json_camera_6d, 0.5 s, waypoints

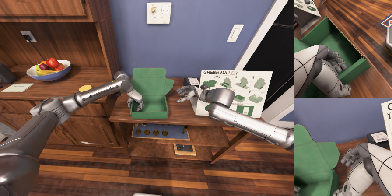R 199 -15 647, -75 33 57, 27 -64 72, 74, tips 11 5 134, 25 96 135, 6 96 135, -12 97 132. L -89 70 723, -24 71 66, -97 -22 -11, 41, tips 14 -23 134, 25 -79 135, 6 -81 135, -11 -81 131. Base. Camera 1365, 0 -75 -67
{"right": {"position": [0.199, -0.015, 0.647], "rotation": [-0.600, -0.696, -0.395, 0.267, -0.639, 0.721], "gripper": 0.074, "thumb": [0.011, 0.005, 0.134], "index": [0.025, 0.096, 0.135], "middle": [0.006, 0.096, 0.135], "ring": [-0.012, 0.097, 0.132]}, "left": {"position": [-0.089, 0.070, 0.723], "rotation": [-0.064, 0.666, -0.743, -0.968, -0.222, -0.115], "gripper": 0.041, "thumb": [0.014, -0.023, 0.134], "index": [0.025, -0.079, 0.135], "middle": [0.006, -0.081, 0.135], "ring": [-0.011, -0.081, 0.131]}, "base": [0.000, 0.000, 0.000]}

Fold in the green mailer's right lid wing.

{"right": {"position": [0.198, -0.014, 0.647], "rotation": [-0.601, -0.696, -0.394, 0.266, -0.639, 0.721], "gripper": 0.074, "thumb": [0.011, 0.006, 0.133], "index": [0.025, 0.096, 0.135], "middle": [0.006, 0.096, 0.135], "ring": [-0.012, 0.097, 0.132]}, "left": {"position": [-0.082, 0.070, 0.720], "rotation": [-0.064, 0.665, -0.744, -0.968, -0.221, -0.115], "gripper": 0.055, "thumb": [0.012, -0.014, 0.134], "index": [0.025, -0.087, 0.135], "middle": [0.007, -0.090, 0.135], "ring": [-0.011, -0.090, 0.131]}, "base": [0.000, 0.000, 0.000]}
